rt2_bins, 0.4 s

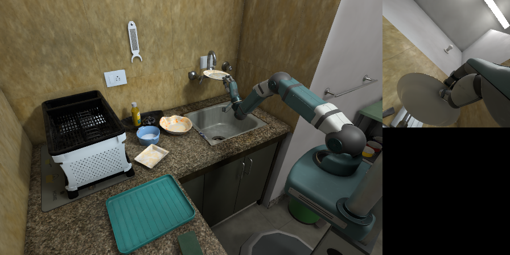R 774 -179 267, 96 -23 17, -17 0 98, 0, tips 16 47 120, 20 58 125, 2 57 126. Base. Camera -20 775 762, 62 -54 -57, -65 -76 1

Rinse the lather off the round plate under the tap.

0 128 126 128 128 129 128 255 128 128 128 128 128 128 128 128 128 128 128 128
